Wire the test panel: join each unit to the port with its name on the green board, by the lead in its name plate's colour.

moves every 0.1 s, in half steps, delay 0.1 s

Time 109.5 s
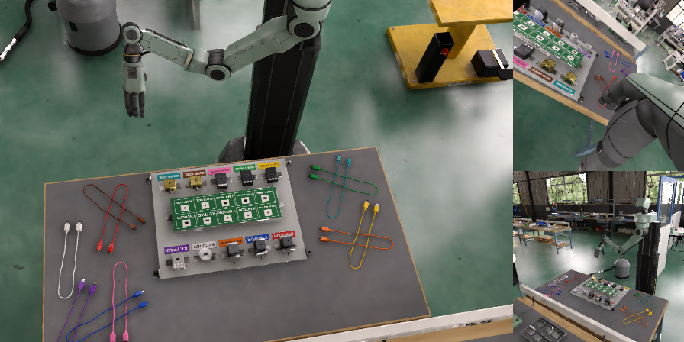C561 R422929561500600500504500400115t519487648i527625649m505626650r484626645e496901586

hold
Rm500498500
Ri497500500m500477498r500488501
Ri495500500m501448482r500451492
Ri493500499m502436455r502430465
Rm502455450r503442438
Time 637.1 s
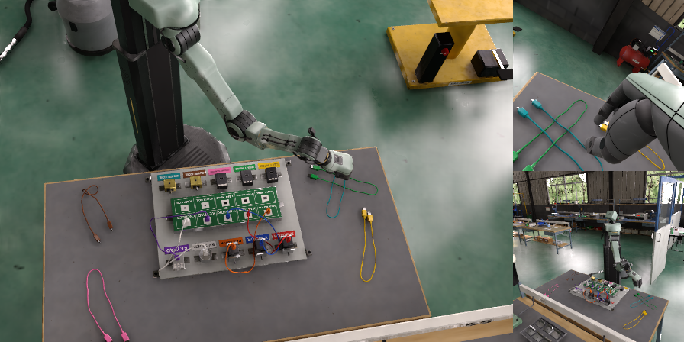C561 R615943502508599513600492495012t519534648i520578650m508553590r487549580e521930538

R567570569540506500500
R558580558538508499500
R540582542532508499500
R527578525528506499500
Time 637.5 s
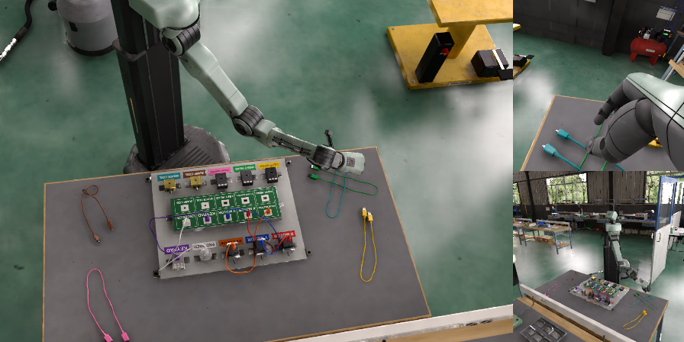C561 R630958519508590543599497489012t519534648i520578650m508553590r487549580e526927541

R519574517524506499500
R514562509518506499500
R508548502512504498500
R502526498506502498500
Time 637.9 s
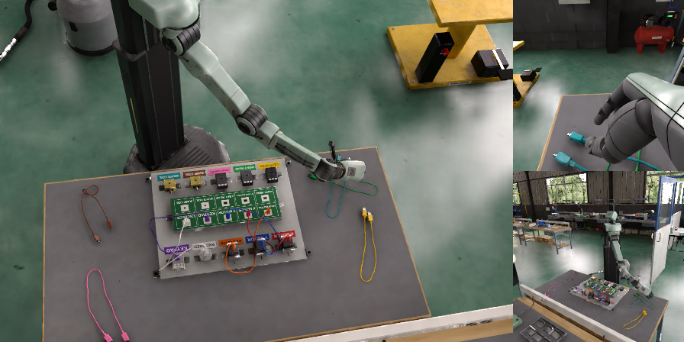C561 R635973524509580559599500485012t519534648i520578650m508553590r487549580e529923540

hold
hold
hold
hold
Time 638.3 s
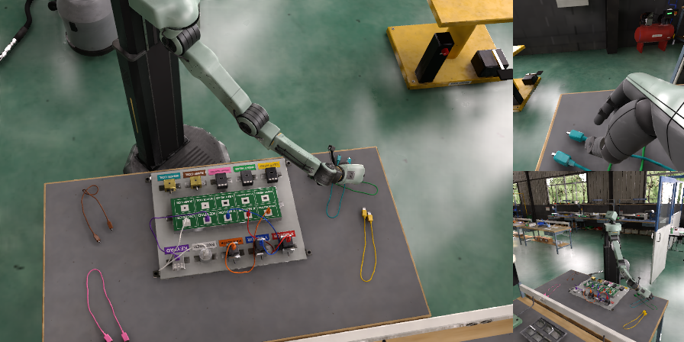C561 R635976524510579561599500484012t519534648i520578650m508553590r487549580e530921539

hold
R498500498
hold
hold
R500502500
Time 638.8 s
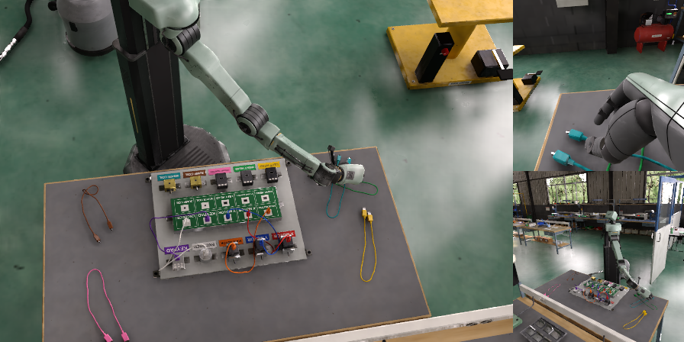C561 R635976524510579561599500484012t519534648i520578650m508553590r487549580e529922539

R502504506
R502508512500502500500
R503514522500506500500
R503518530500508500500
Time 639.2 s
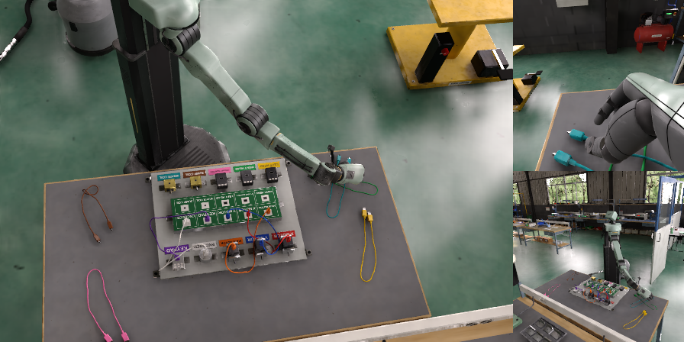C561 R636977525510579561599500483012t519534648i520578650m508553590r487549580e529923540

R503522532500506500500
R505522530500506500500
R503518524
R501514514500502500500
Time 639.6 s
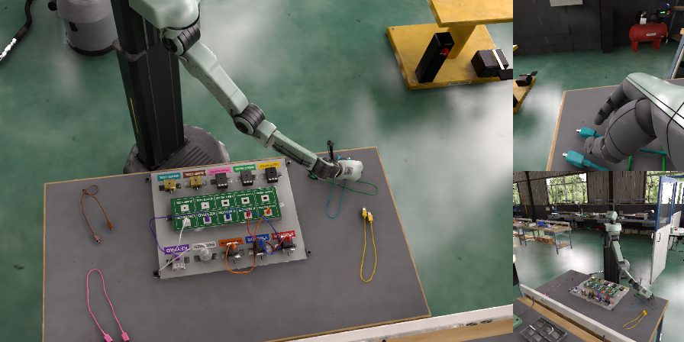C561 R637982532513579560598500478012t519534648i520578650m508553590r487549580e526930546

R502510506500502500500
R500506502
R500506502
hold
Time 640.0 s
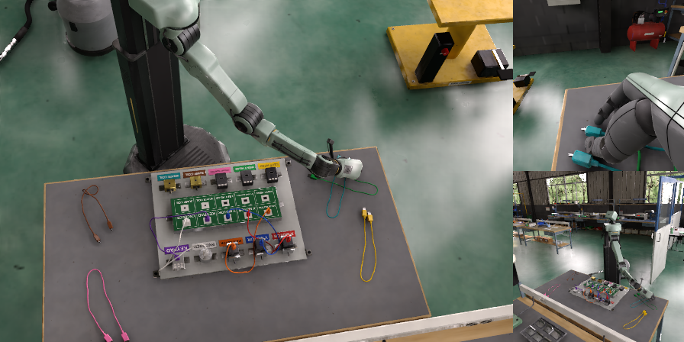C561 R637983534514579560597500477012t520534648i520578650m508553590r487549580e526932547

hold
Rt499503500i500496500
Rt499504500i501494500
Ri501494500
Rt499504500i501494500
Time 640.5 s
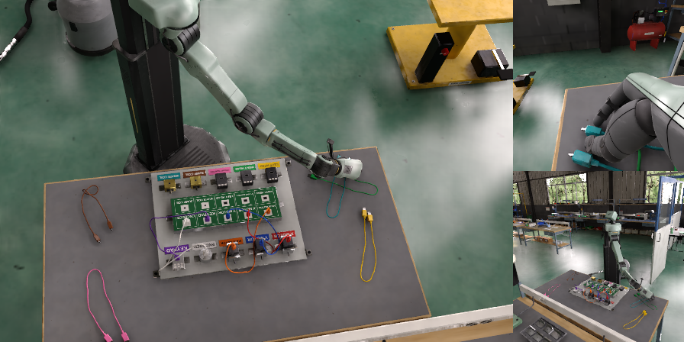C561 R637984534514579560597500477008t520536649i521574650m508553589r487549580e526932547

Rt499504500i501494500
R500504500t499505500i501494500
Rt499506500i501494500
Rt499504499i500496499
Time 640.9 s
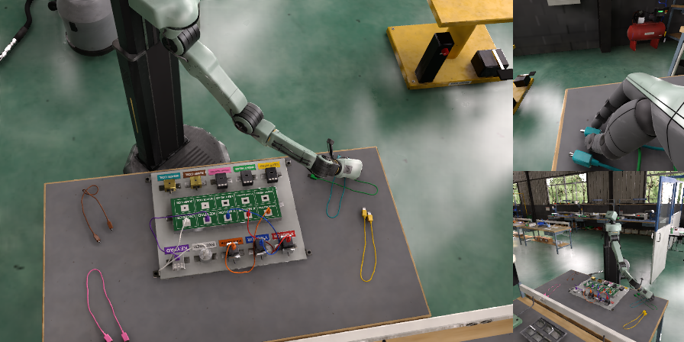C561 R637983534514579560597500477003t521538649i522568651m508553589r487549580e526932547

Rt499510497i501490496m500500497r500500497
Rt500516495i502485494m500500496r500500496
Rt500517494i503485494m500500496
Rt500518494i503484494m500500496r500500496
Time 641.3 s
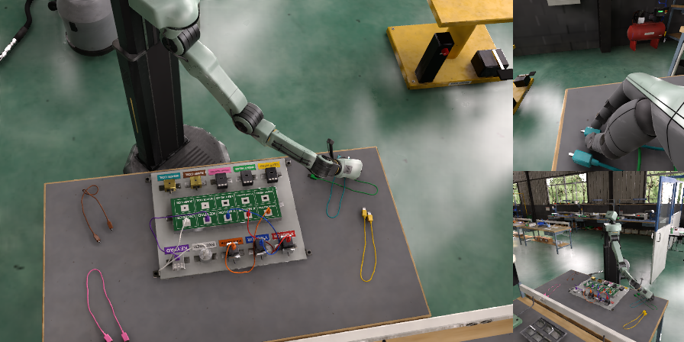C561 R637984534514579560597500477002t521539649i522566650m508553586r487549577e526932547

Rt500517495m500500496
Rm500500496r500500497
Rm500500496r500500497
R500500500
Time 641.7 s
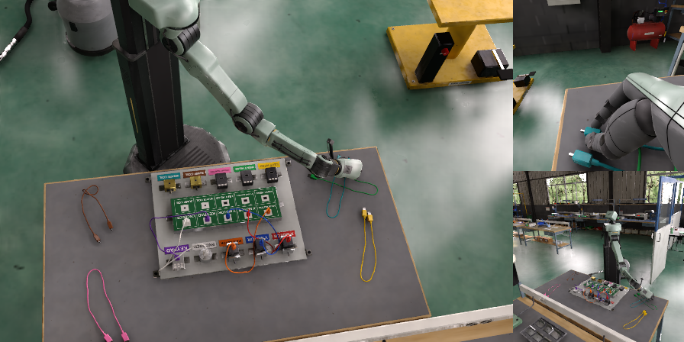C561 R637984534514579560597500477001t521539649i522566650m508553581r487549573e526932548

R500494500m500500497r500501497
R500476498502502498500t500515496i502486495m500500497r500501497
R498448496506504496500t501510497i501491497m500501497
R492418492510508494500t501508498i501492498r499501498
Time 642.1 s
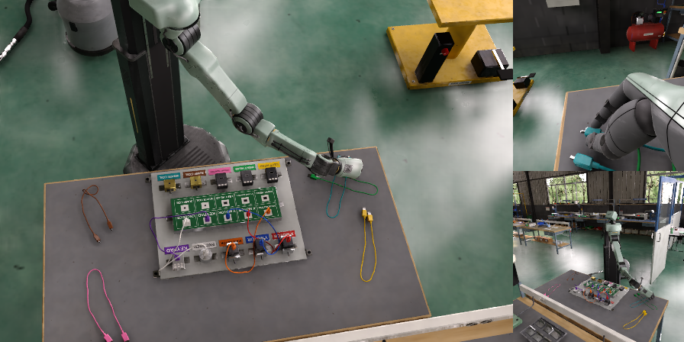C561 R637980534515578561597500476001t520539649i522567651m508553577r487550569e525933548

R487396483516512493500t501509497i501491497r499502499
R483384475520514491500t502511497i502489496
R479380469522516489500t502512497i502487496
R475382463522516489500t502514496i502486495
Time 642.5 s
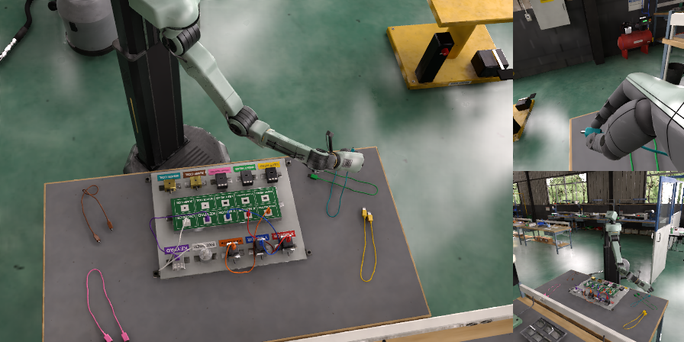C561 R634956530527569567594497466002t520539649i522567651m508554576r486551568e521936547

R474384459524516489500t502516496i502485495
R472384453524516489500t503517495i503483494
R470386451524516489500
R470388451525516487500
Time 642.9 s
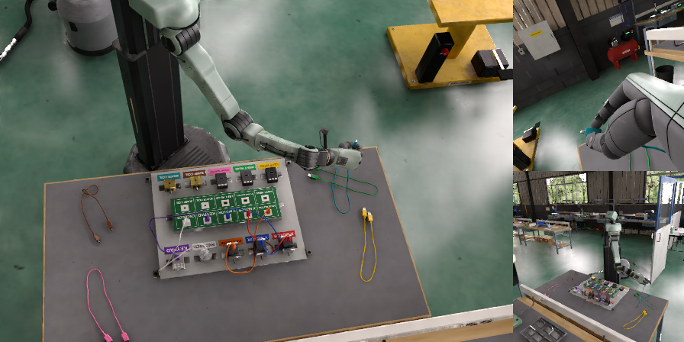C561 R629929520541554574588496453001t520540649i523567651m508554576r486552568e517936542

R468390453523516487500
R470388455522516489500
R472386457522516489500
R473384461518514491500
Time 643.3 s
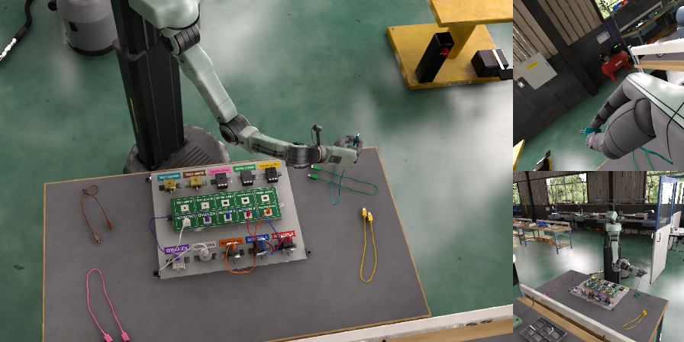C561 R623903510555536575581498441001t520540649i523567651m508554576r486552568e514934535

R477382465514510493500
R483380473510506494500
R489382480
R493394486
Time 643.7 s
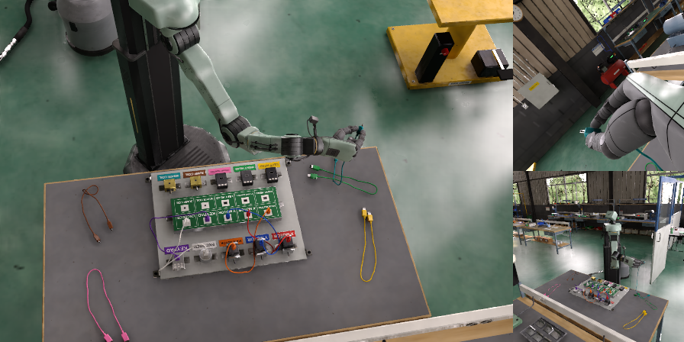C561 R618876503562526574577500436001t520540649i523567651m508554576r486552568e515925527

R496414492t503514496i501486495
R498436498t503516495i501484494
R500452500t503511497i501489496r500500499
R500462500t502508498i501492497
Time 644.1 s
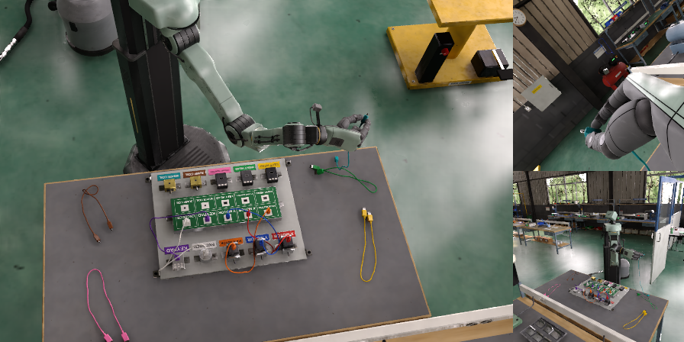C561 R618859501562526574577500436002t521539649i522567651m508554576r486552568e520913521

R502466504r501500500
R505464514r500500501
R509462528m500500501
R514462543
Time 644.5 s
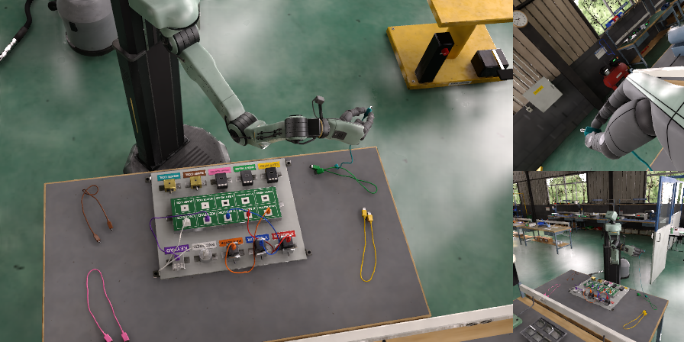C561 R618851503562526574577500436002t521539649i522567651m508554576r486552568e522907519

R520462557
R520460561
R520458561
R512456552
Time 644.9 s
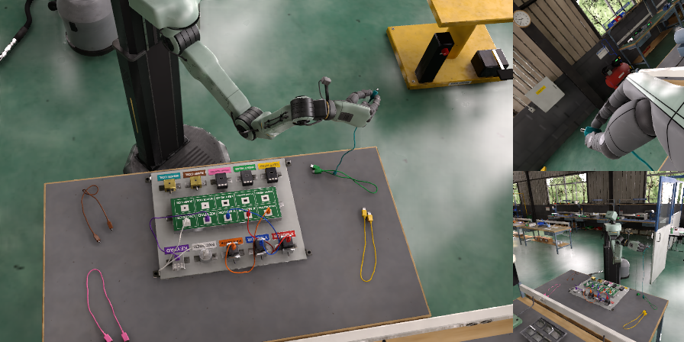C561 R622842515562526574577500436002t521539649i522567651m508554577r486552568e528904523

R502452542
R493444532
R485440519
R481438513
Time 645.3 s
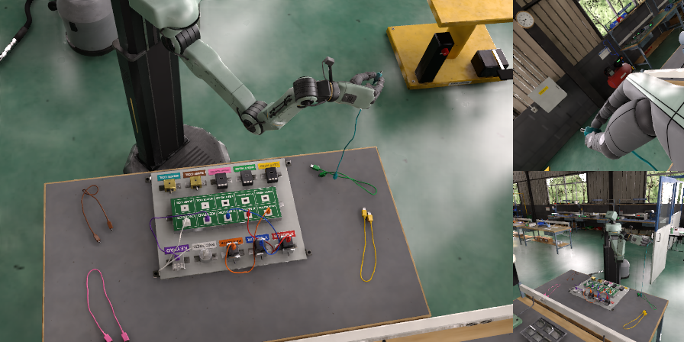C561 R623830524562526574577500436002t521539649i522567651m508554577r486552568e533898525

R480438511
R479440513t501509498i501490497
R481442513t501510497i502489496
R486452511t501509498i501490497m500500499
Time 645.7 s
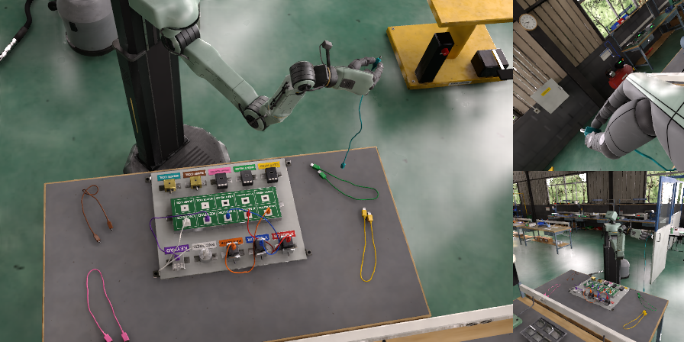C561 R618817527562526574577500436002t521539649i522567651m508554577r486552568e535888523

R490466508t501508498i501491497
R494482504
R498494500
Rm500500501
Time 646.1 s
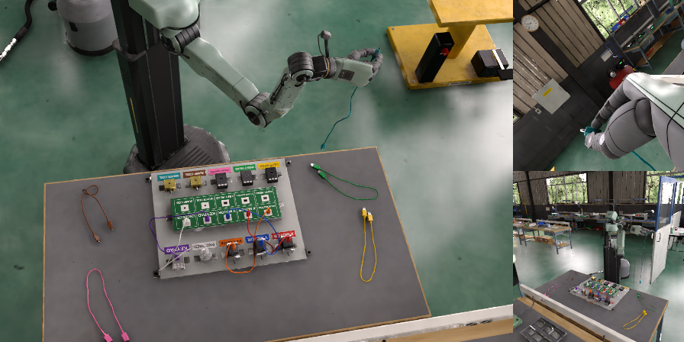C561 R616810528562526574577500436002t521539649i522567651m508554576r486552568e536881522

hold
hold
hold
R496490494500504500500
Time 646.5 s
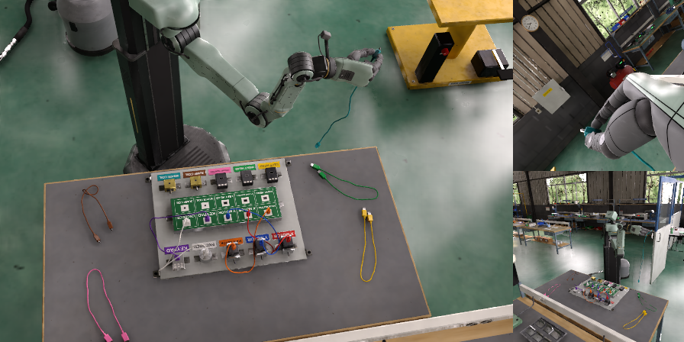C561 R616811528562526574577500436002t521539649i522567651m508554577r486552568e536881522

R493480486498508498500
R485466473496514496500
R479454465494518496500
R474448459494522496500
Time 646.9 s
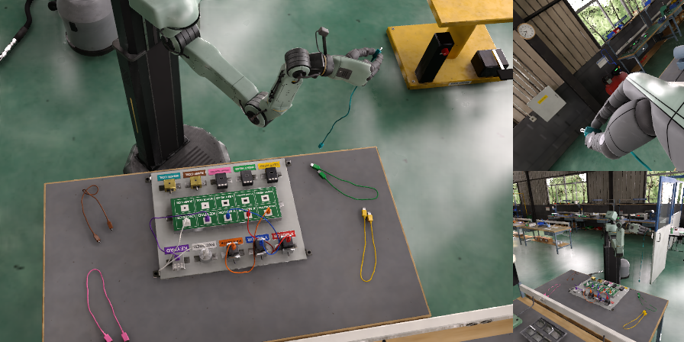C561 R614805524568526568571497430002t521539649i522567651m508554577r486552568e535879521

R470448455494524496500
R466456451492524496500
R460466450492522496500
R454480448492522496500
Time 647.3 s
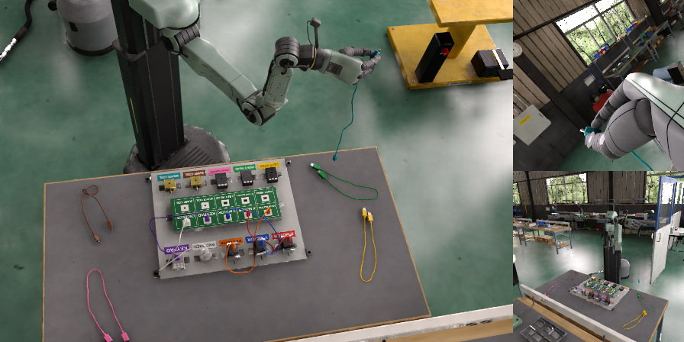C561 R609795514579527556559492420002t521539649i522567651m508554577r486552568e533871517

R448490446492522496500
R444498446492522498500t501509497
R438500446492522498500t500509498
R432498443492524500500t501510498i502490497m500500499
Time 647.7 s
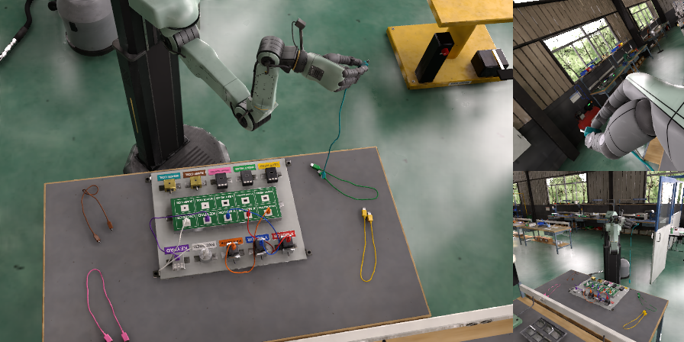C561 R596793500588528538543485411002t521539649i522567651m508554577r486552568e527871512

R428498441492524500500t501512497i502488496
R424498441492522500500t501513496i502487495
R420500441492522502500t501514496i502485495
R418500441492522502500t501513496i502487495r500500499
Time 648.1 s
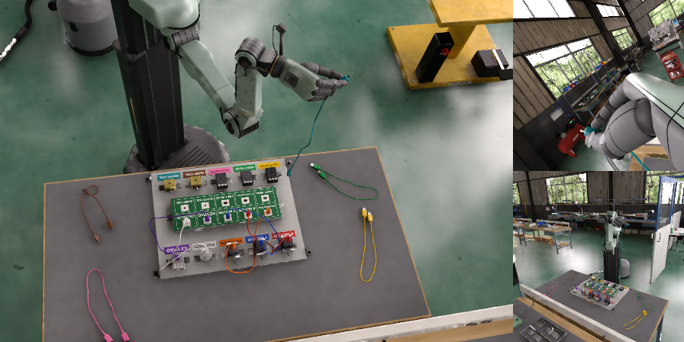C561 R580792485594529519526479406002t521539649i522567650m508554576r486552568e517872504

R418500443492522502500t501511497i502489496
R416500443494522502500t501513496i502487495
R414500445494522504500t502511497i502488496
R414498445492522506500t501508498i501492498
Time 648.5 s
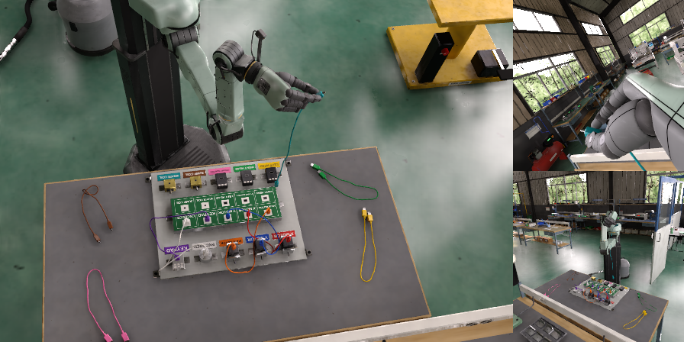C561 R561793472595531501510474404002t521539649i522567650m508554576r486552567e505873497

R414498447492522504500
R412498447494522504500r500500501
R412498445496522506500i502491497
R412498447496522506500t501509498i502490497
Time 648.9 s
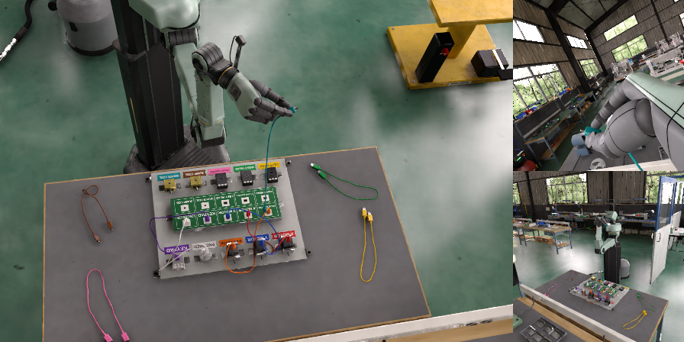C561 R541792458593534484495469405002t521539649i522568651m508554576r486552568e491873491

R412500447496522506500t501508498m500500501
R412500447496524508500i501491497
R412498447496524508500
R412498449496522508500
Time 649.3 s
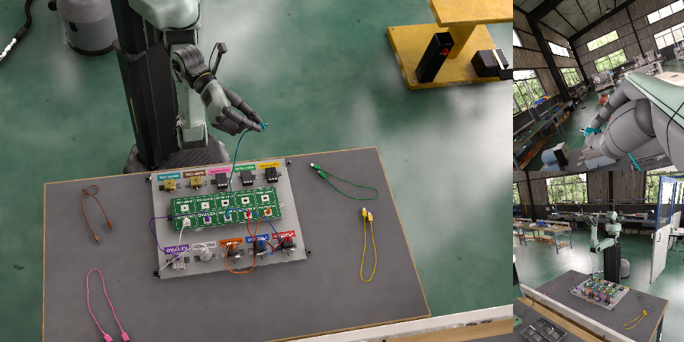C561 R523793447587537469482466408002t521539649i522567651m508554577r486552568e477871488

R410498449498522508500
R410498449498522508500
R412498449498522508500t501510497i502490497m500500499
R412498449500524508500t501512497i502488496
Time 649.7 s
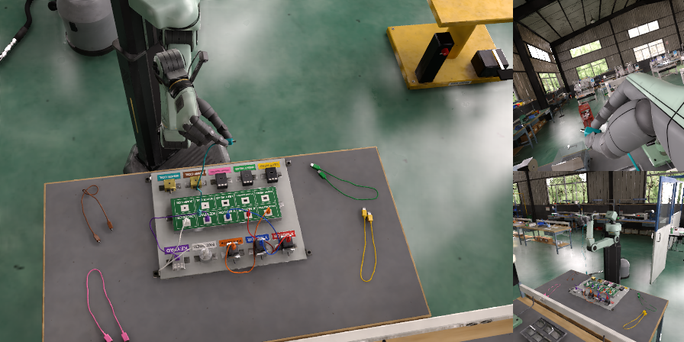C561 R500792433577542453468462413002t521539649i522567651m508554577r486552568e464870487

R412498449500524510500t501513496i502487495
R412504451500522510500t501515496i502485495r500500499
R414512453502522508500t502516495i503484494
R418526457502524508500t502517495i503483494
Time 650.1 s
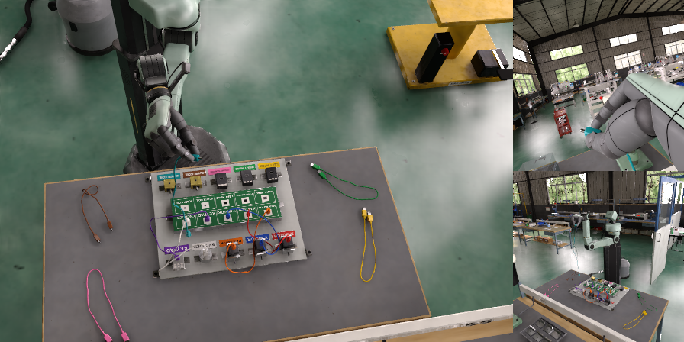C561 R479793421565547441457459420002t521539649i522567651m508554576r486552567e454867487

R419542461502524508500
R423556463504522508500
R425564467504522510500
R427570473506522510500t501514496i502486495
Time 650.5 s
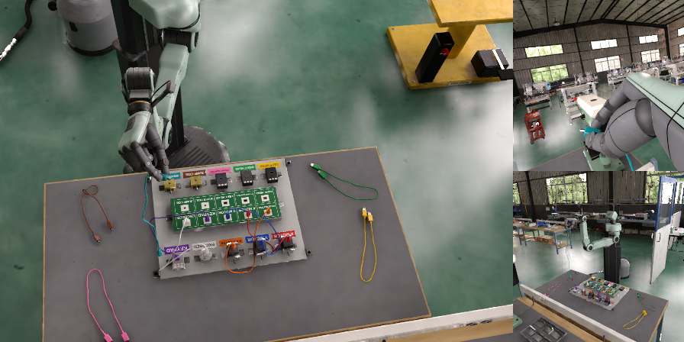C561 R461804412551553432446458427001t521539649i522567651m508554576r486552567e447873487

R433572477506522508500t502513496i502487495
R437572482506524508500t501514496i502486495
R439572486506524508500t502516495i503484494
R442570492508522508500t502517495i503483494
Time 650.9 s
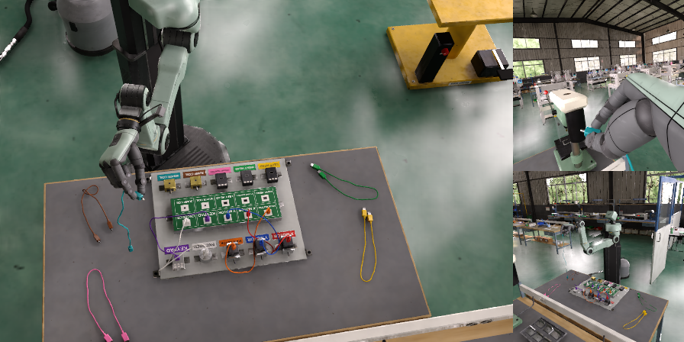C561 R447818407537558427438457434002t521539649i522567651m508554576r486552567e444885489

R444570496508522506500
R450568500508522506500
R456562502508520506500
R476536501506512504500
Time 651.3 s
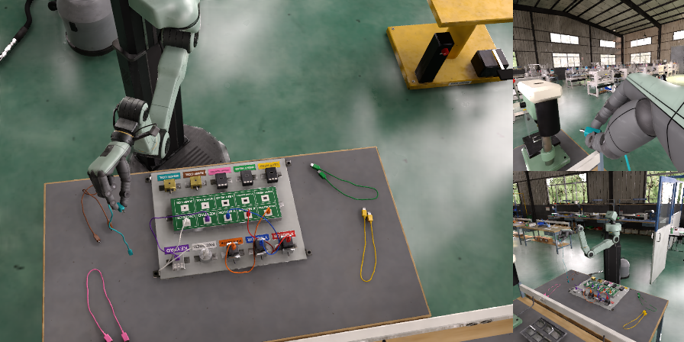C561 R433834406522563426430457443001t521539649i522567651m508554576r486552567e443896492

Rt501514496i502486495
R500498502t502516495i503484494
Rt501511497i502489496
Rt501508498i501492497
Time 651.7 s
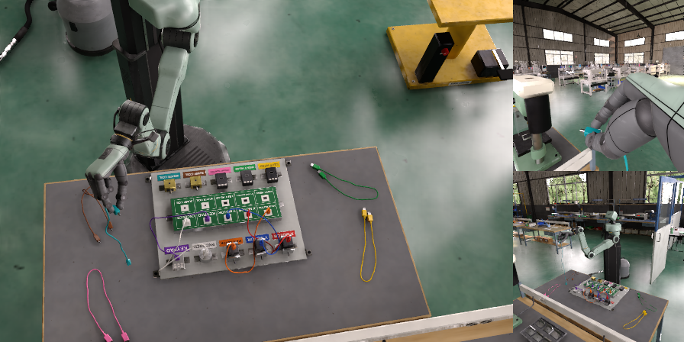C561 R429839406517565426428457446002t521539649i522567651m508554576r486552567e443899493

Rr500500501
R498504502502502502500
R480522505504510504500m500500501
R466540509506518504500
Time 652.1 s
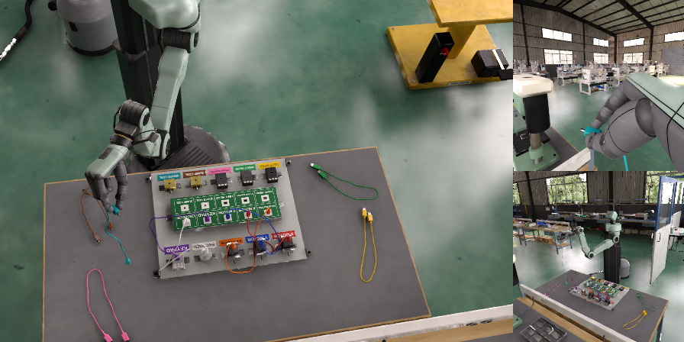C561 R429839406516566427428457446002t521539649i522567651m508554576r486552568e443899493

R466542509508518504500
R476536507506512502500t501509498i502490497
R486532505504508502500t501511497i502489496m500500499
R494534504504504504500t501508498i501491498
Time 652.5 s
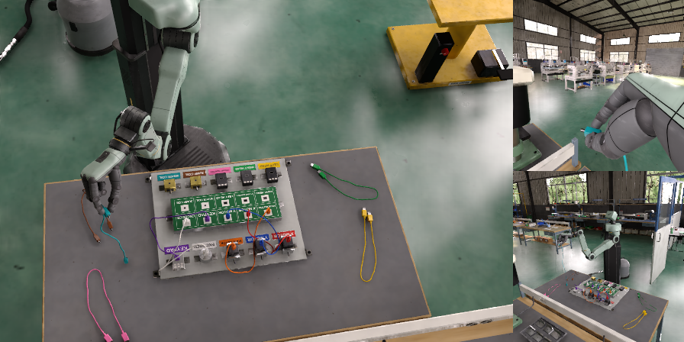C561 R421849408505570428423458453002t521539649i522567651m508554577r486552568e444904495

R504540502506498508500
R510554506511494516500i501491497
R518570513519492529500m500500501
R525582519527488539500
